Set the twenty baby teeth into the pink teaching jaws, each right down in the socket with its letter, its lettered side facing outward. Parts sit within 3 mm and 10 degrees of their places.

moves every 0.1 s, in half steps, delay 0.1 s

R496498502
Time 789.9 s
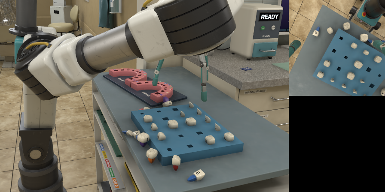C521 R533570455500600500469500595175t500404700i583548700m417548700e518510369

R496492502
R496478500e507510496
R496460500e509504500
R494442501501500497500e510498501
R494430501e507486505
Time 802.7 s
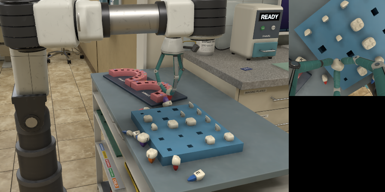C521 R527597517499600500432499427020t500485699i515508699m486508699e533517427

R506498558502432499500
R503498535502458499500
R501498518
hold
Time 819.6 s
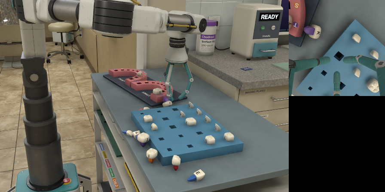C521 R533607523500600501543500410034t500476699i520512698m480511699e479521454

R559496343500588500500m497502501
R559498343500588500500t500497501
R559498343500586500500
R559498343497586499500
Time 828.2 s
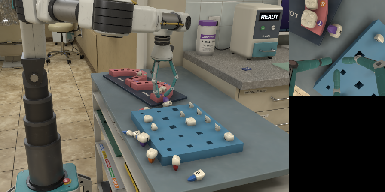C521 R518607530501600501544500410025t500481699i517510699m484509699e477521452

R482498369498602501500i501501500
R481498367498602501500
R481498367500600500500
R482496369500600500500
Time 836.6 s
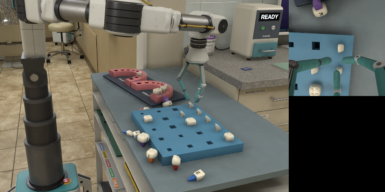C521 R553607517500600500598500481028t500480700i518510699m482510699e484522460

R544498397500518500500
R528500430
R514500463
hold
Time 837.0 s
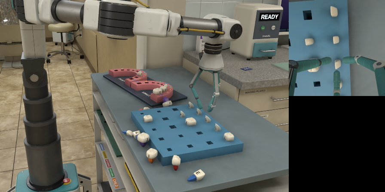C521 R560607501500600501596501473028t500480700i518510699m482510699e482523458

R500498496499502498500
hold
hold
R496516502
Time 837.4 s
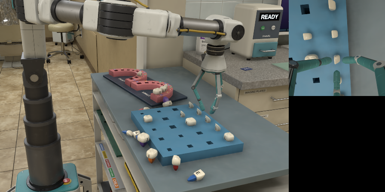C521 R561607499500600500596500471028t500480700i518510699m482510699e482523457

R496534502498502501500
R496548502
R499550503t500503500i498499500m502499500
R497538504t500506500i496498500m504498500
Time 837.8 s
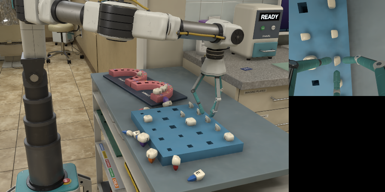C521 R561613499499600500596500471028t500480700i518510699m482510699e483525458

R496524502
Rt500506500i496498500m504498500
R498502501t500506500i496498500m504498500
Rt500501500i496498500m504497500
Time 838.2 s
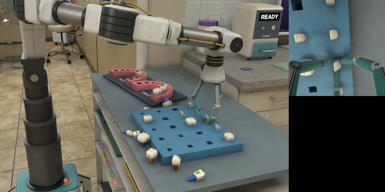C521 R561617499499600500596500470018t500486700i514508699m486508699e483527459

Rt500503499i499499499m502499499
Rt500507497i493496497m507496497
Rt500513495i488493495m513493494
R496486502t500514495i485491494m516491494
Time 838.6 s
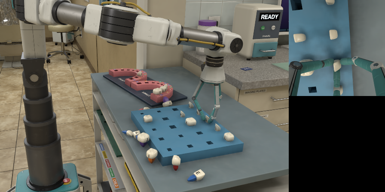C521 R561617499499600500596500470015t500487700i512508699m488507699e483527459

R496462502
R495430507501506497500i485490494
R489404517501514497500
R475404546500532500500
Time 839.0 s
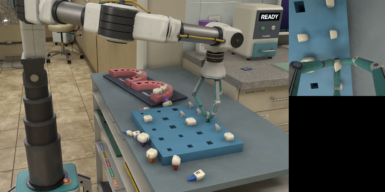C521 R561611499500600500595500469013t500489699i512508699m489507699e482525458

R459428579500558500500e507470510
R443458610500582500500
R433480629500596500500
R429492638500602500500
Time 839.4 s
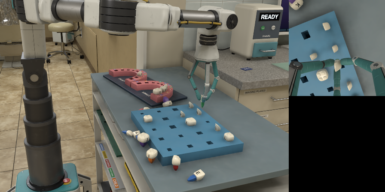C521 R555601512501600500581499441013t500489699i512508699m489507699e483520458

R427496639501604502500
R429498638501606502500
R429498638500606500500
R429498638500606500500e535498565
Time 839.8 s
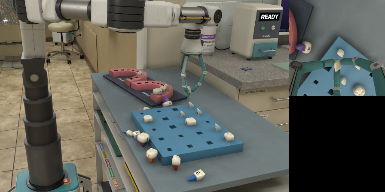C521 R543600536500600500530500405013t500489699i512508699m489507699e488520467

R429498638500606500500e534496572
R429498638502606499500e534496575
R427498639502606499500e533498582
R426498637502606499500
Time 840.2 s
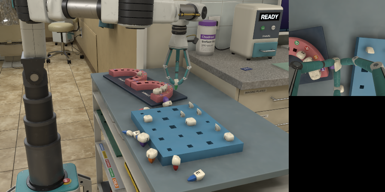C521 R533600558500600500474500404013t500489699i512508699m489507699e494519479

R428498636500606500500
R428498636500606500500
R429498638500604500500
R429498638502604499500
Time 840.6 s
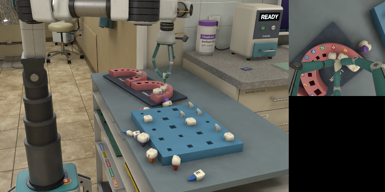C521 R524600577500600499430500428013t500489699i512508699m489507699e498519491

R429498638502606499500
R427498639502606499500e507498623
R427498639502606499500
R429498638502606499500t500512496i485489493m514492494
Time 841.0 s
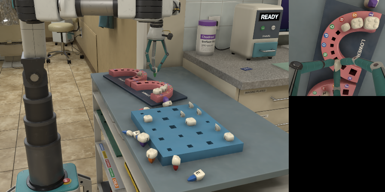C521 R512601602500600500401500484013t500489699i512508699m489507699e502519515

R428498636502606499500
R429500634500604500500
R431504630500600500500
R442516608502582499500
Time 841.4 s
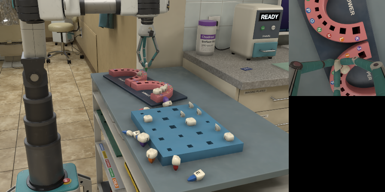C521 R503601621500600499406500534013t500489699i512507699m489507699e500519531

R459532576502558499500
R477536542502534499500t500510497i487491495m512493496
R489528517t500508498i490492496m509495497
Ri489492496
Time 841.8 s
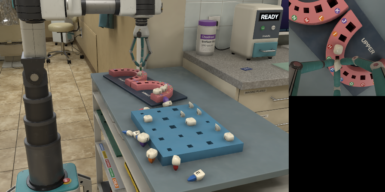C521 R498605634500600499421500562013t500488699i512507699m489507699e497521545

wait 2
R498498501
R498500501
R501514502
R503530501
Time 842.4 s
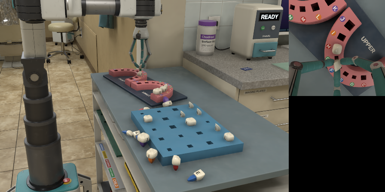C521 R497607634500600500422500563014t500488700i513507699m489507699e497523546

R503544501
R503546501t500506498i492494497m507496498
R498536501t500502499i497498499m502499499
Rt500499500i501500500m499500500
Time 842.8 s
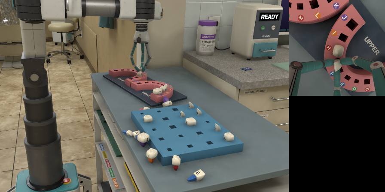C521 R498612634500600500422500563014t500488699i513507699m489507699e497526546

R496508502t500499500i501501500m499501500
Rt500498500i502501500m498501500
Rt500498500i502501500m498501500
Rt500493500i505502500m495503500
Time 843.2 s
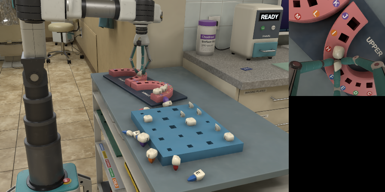C521 R498615634500600500422500563019t500486700i515509699m487508699e496527546

Rt500493500i504502500
Ri502501500m496502500
hold
hold
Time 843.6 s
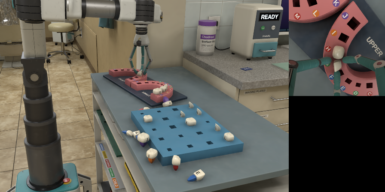C521 R498615634500600500422500563030t500478700i519510699m482511699e496527546

R497500499
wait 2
R498474501i500501500
R502450495
R517438464500504500500
R535446422500510500500t500502500i499499500m501499500
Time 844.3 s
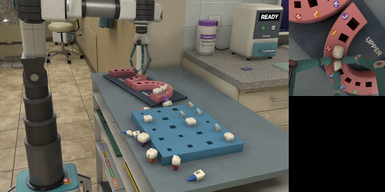C521 R498613634500600500422500563030t500478700i518511699m481511699e497526546

R556466384500516500500t500504499i495497499m505497499
R567482359500518500500t500501500i499499500m501499500
R571492348498518501500
R570496344498520501500
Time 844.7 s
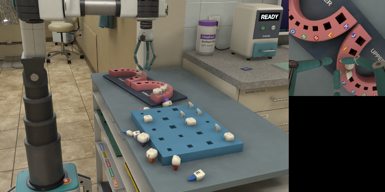C521 R505606619500600500426500568024t500481699i515509699m484509699e501522530

R570498344498520501500e503492358
R570498344498520501500
R571498346498520501500
R571496346500520500500
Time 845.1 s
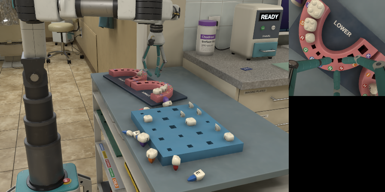C521 R516606594500600500434500575027t500480699i517510699m483510699e501521507

R573496345499520498500
R573496345499520498500
R573496345497520499500
R573496345498520501500e460498396
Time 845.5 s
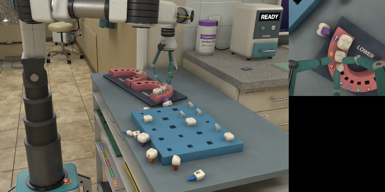C521 R528606569500600500443500582027t500480699i517510699m483510699e497520486

R572498343498520501500e457496403
R572496343500520500500
R570498344499520498500
R570498344499520498500
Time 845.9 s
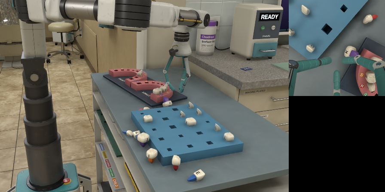C521 R539606543500600500452500588027t500480699i517510699m483510699e490520470

R571498346499520498500
R573496345499520498500
R573496345497520499500
R571496346498520501500
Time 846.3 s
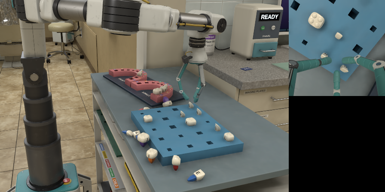C521 R550606518500600500462500593027t500480699i517510699m483510699e484521460

R567496350498520501500
R563498359499518498500
R550502387499514498500
R536508419499510498500
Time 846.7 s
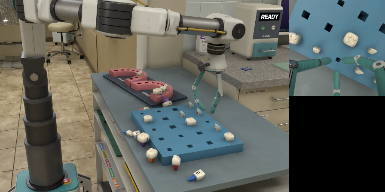C521 R561606494499600500472499596027t500480699i517510699m483510699e481522456

R519508456499506498500
hold
hold
hold
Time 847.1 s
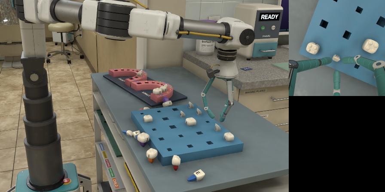C521 R566607483500600500477500597027t500480699i517510699m483510699e481523456

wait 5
R496496502
hold
hold
R496514502e506502506
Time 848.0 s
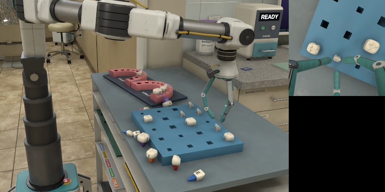C521 R566607483500600500477500597027t500480699i517510699m483510699e481523456

R496534500
R496548500500502500500
R497548499t500503500i498499500m502499500
R496538502t500505500i496498500m504498500
